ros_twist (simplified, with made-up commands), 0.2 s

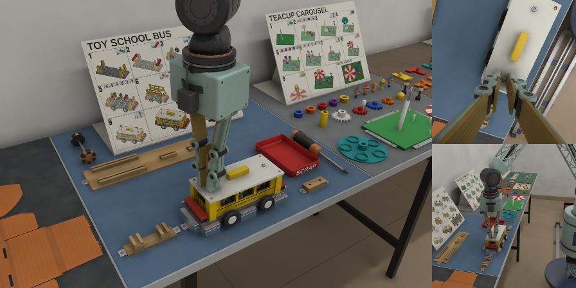R 552 -551 107, 0 1 -100, -27 96 1, 13. Base. Camera 860 -19 579, -44 -72 -54, -86 51 2

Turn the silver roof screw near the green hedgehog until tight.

twist: {linear: {x: -0.003, y: -0.002, z: 0.001}, angular: {x: 0.00, y: -0.04, z: 1.51}}
gripper: {position: 0.013}
cmd_vel: {linear: {x: 0.000, y: 0.000}, angular: {z: 0.00}}
